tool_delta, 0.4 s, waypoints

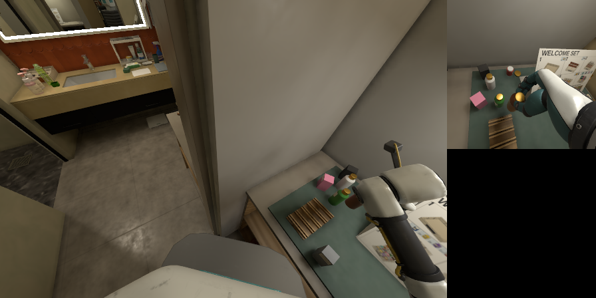R 504 477 226, -3 94 34, 99 7 -11, 17, tips 15 30 124, 23 61 125, 6 63 125, -10 43 56, -22 42 51. Base. Camera 719, 0 75 66, 100 0 0

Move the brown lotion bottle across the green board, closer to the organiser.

R420513547494502528485t501516495i498491497m500491496r500500500l501500500 B500500500
